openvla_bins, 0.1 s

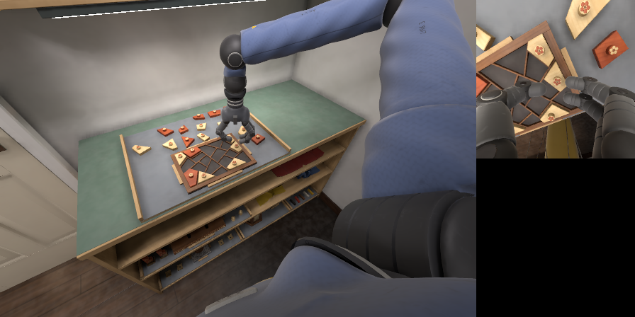R -10 -79 811, 0 69 73, 100 0 0, 29, tips 0 -27 159, 15 25 160, -15 25 160. Base. Camera 1434, 0 -69 -73

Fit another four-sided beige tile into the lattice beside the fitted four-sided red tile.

128 127 131 128 128 128 49 128 128 128 128 128 128 128 128 128 128 128 128
